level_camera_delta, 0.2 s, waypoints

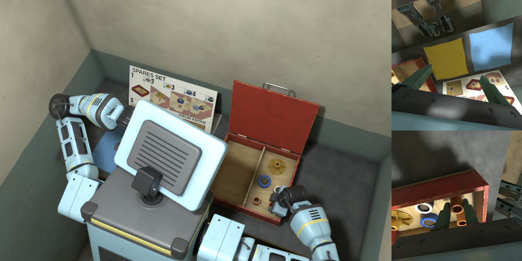R 194 1527 445, -28 95 11, -38 -1 -92, 28. L -305 1278 617, 0 100 0, -63 1 78, 110. Base. Camera 1591, -7 88 47, 100 8 0

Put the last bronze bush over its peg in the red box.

R500504500500500500472 L500500500 B500500500
